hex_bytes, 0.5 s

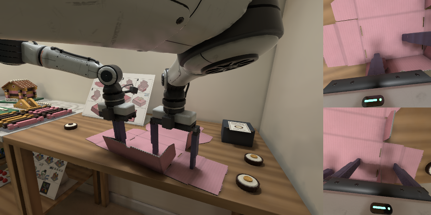R 49 285 471, 5 100 8, 85 0 -53, 128. L -130 282 516, 11 99 6, 85 -6 -52, 0. Base. Camera 301, 1 24 97, 100 -4 0

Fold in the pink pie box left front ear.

8008008008008008000009E563364581B8AF809FFC800800800
